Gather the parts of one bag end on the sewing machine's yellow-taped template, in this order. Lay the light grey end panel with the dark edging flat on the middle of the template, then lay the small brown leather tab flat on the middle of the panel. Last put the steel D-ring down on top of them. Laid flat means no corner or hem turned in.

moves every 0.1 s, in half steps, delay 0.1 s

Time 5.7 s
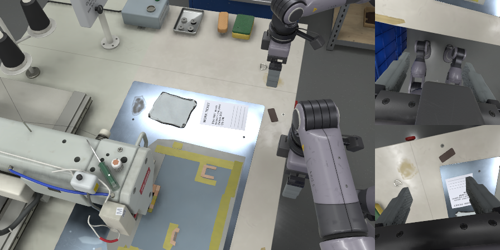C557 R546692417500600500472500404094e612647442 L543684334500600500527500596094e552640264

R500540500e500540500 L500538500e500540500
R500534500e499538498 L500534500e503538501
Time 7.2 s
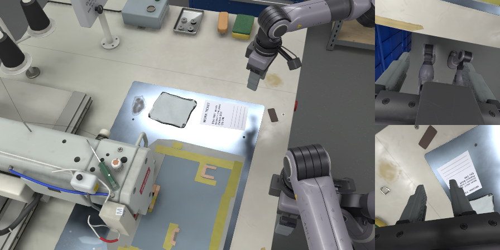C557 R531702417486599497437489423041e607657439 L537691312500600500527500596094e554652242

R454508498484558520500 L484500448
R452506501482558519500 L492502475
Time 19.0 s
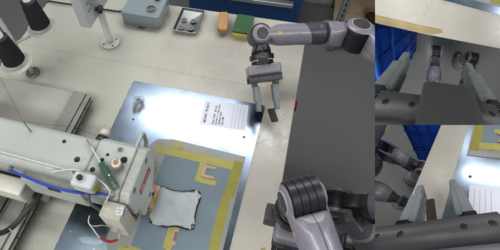C557 R545717405510556418401500488042e611693450 L534691303500600500527500596094e555654237

R518520516
R507508506
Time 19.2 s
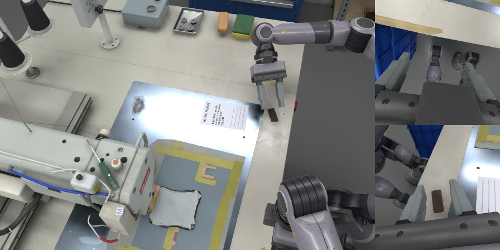C557 R547720407510556418401500488042e614694451 L534691303500600500527500596094e555654237

hold
hold
R503518497500496500500
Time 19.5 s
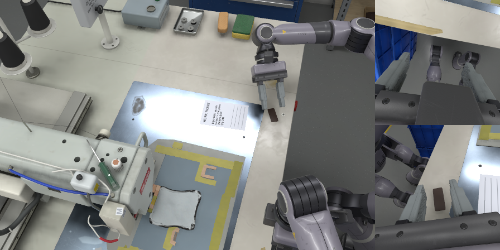C557 R548720407510556418401500488042e614694452 L534691303500600500527500596094e555654237

R506536493
R506540493499496498500
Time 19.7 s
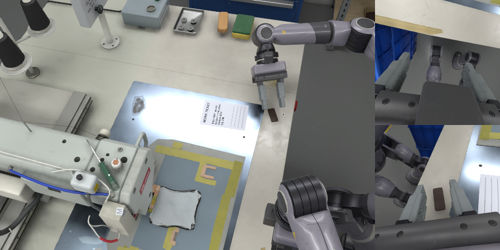C557 R548722406511556418401500486042e614695451 L534691303500600500527500596094e555654237

R503532497
R501518497
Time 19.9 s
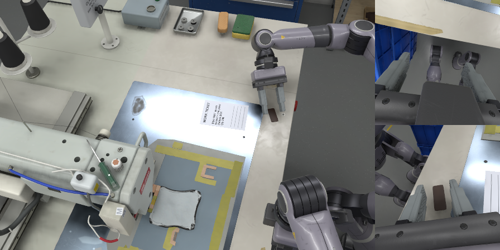C557 R549726406513556418401501485042e613697451 L534691303500600499527500596094e555654237

hold
R500504500500500500500
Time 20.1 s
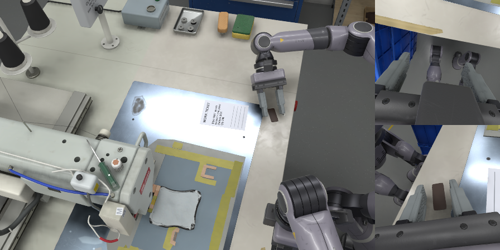C557 R549727406513556418401500485042e614697451 L534691303500600500527500596094e555654237

hold
R499504498500500500476
hold
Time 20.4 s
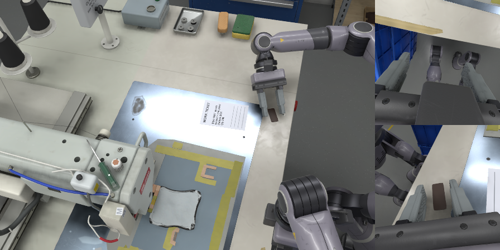C557 R549727406513555418401500485042e614697451 L534691303500600500527500596094e555654237

R499502498
hold
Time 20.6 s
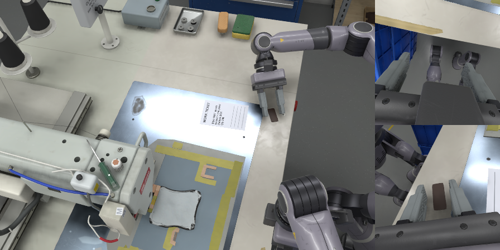C557 R549727406513555418401500485019e613697451 L534691303500600500527500596094e555654237

hold
hold
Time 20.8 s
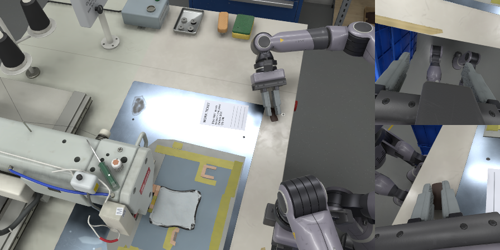C557 R549727406513556418401500485018e613697451 L534691303500600500527500596094e555654237

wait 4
R500498500
R499486498
R496472495
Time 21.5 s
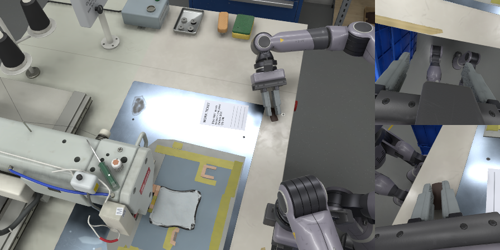C557 R549727406513556418401500485018e613697451 L534691303500600500527500596094e555654237

R487456486
R480450474
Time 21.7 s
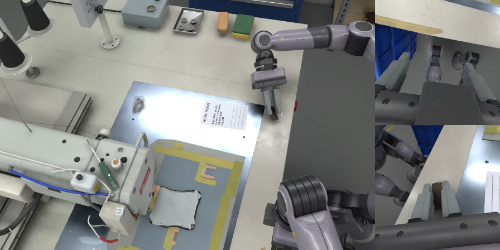C557 R548724405513556418401500485018e612695451 L534691303500600499527500596094e555654237

R476460469
R477478471
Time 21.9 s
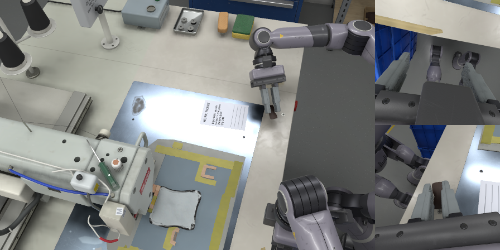C557 R546718402513556418401500485018e609694449 L534691303500600500527500596094e555654237

R486492482
R495498493
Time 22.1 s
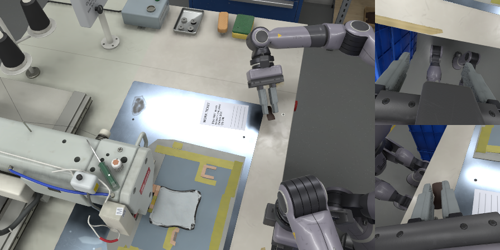C557 R543716399513556418401500485018e607693448 L534691303500600499527500596094e555654237

hold
hold
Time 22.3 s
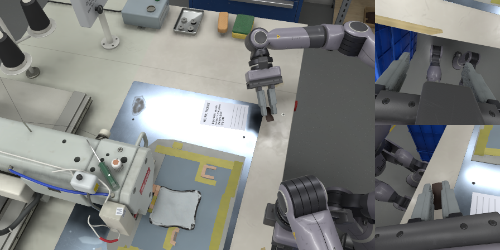C557 R543716399513556418401500485018e607693448 L534691303500600499527500596094e555654237

R483500485502504499500
R462498466506508498500e474488480
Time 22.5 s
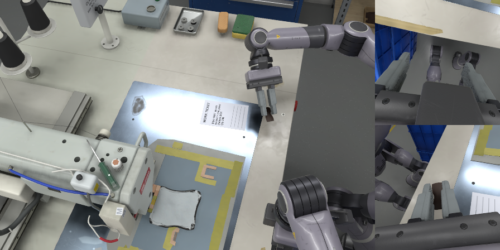C557 R542716398512556418401500486018e606693447 L534691303500600499527501596094e555654237

R439498443514522496500e466474475
R425496430522538495500e468472475
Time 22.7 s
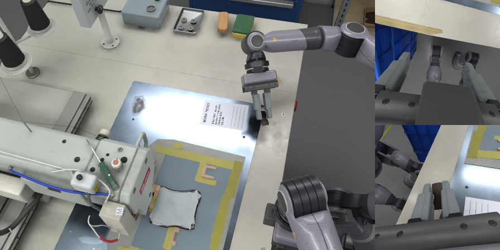C557 R535716392507559420400502493018e602691444 L534691303500600499527500596094e555654237

R418496424526550495500e469466472
R415496423524556496500
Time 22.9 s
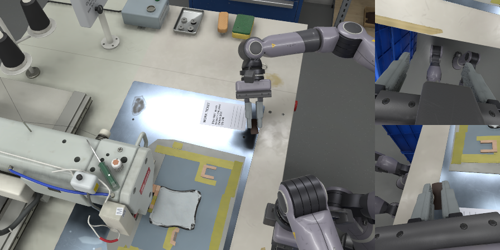C557 R526716384495567426401504511018e599687441 L534691303500600499527500596094e555654237

R417496422519562498500
R417496422514564503500
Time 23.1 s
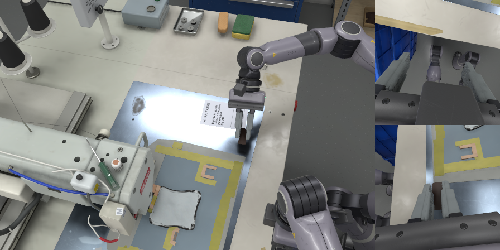C557 R517715376480572434406504533018e595683437 L534691303500600500527500596094e555655237

R416496425509564505500
R415496423503564507500
